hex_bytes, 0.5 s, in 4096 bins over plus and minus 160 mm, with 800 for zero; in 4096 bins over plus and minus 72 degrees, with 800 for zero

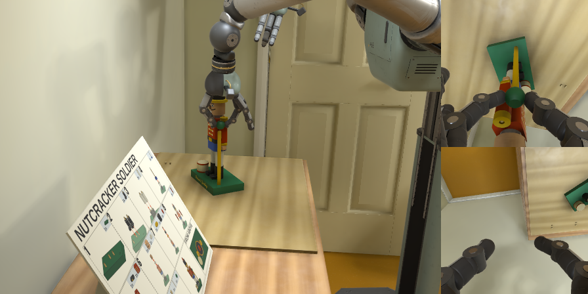R 147 204 1667, -24 97 4, -15 0 -99, 44, tips 0 -32 145, 23 103 129, 0 30 146, -23 102 130. L 7 379 1320, -3 98 17, -99 0 -14, 18, tips 0 19 144, 23 -78 145, 0 -16 146, -23 -78 145. Base. Camera 590, 1 32 95, 100 -2 0

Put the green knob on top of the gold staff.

7FF7FC801800800800A668008008008008008008008008008008008007EF80E8687E97F8804FA3800800800800800800800800800800800800800800800
